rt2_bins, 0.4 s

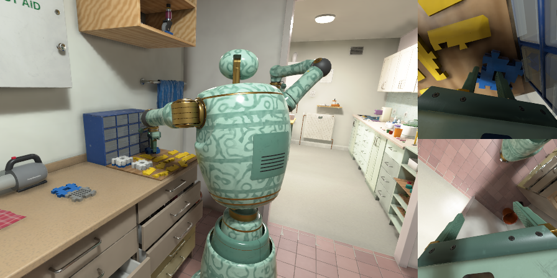R 326 -467 328, 0 0 -100, 0 100 0, 110. L 675 195 34, 0 0 -100, 100 0 0, 38. Base. Camera -662 593 445, 83 -50 -24, -51 -86 4

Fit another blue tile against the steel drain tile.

0 128 128 128 128 128 128 0 128 129 128 128 128 128 224 128 128 128
